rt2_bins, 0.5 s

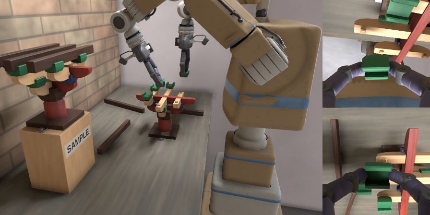R 285 -34 243, 0 0 -100, 1 100 0, 26, tips 0 -20 145, 0 23 146. L 345 122 241, -48 -13 -87, 26 -97 0, 27, tips 0 21 145, 0 -22 146. Base. Camera 107 949 487, 25 -89 -37, -96 -27 1

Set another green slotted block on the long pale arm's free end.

0 128 128 128 128 128 128 232 128 128 128 128 128 128 128 128 128 128 128 128 232 128 128 128 128 128 128 129 131 140
